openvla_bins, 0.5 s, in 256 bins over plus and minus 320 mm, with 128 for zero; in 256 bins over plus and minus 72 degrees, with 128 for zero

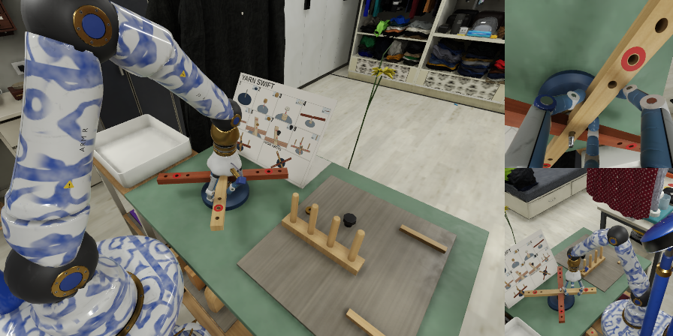R -85 66 752, -9 75 65, -100 -5 -8, 51, tips 0 -14 146, 32 29 147, -32 28 147. Base. Camera 1419, -4 -78 -63

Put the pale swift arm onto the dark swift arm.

127 128 128 128 128 128 98 128 121 132 129 133 128 128 132 128 128 128 128
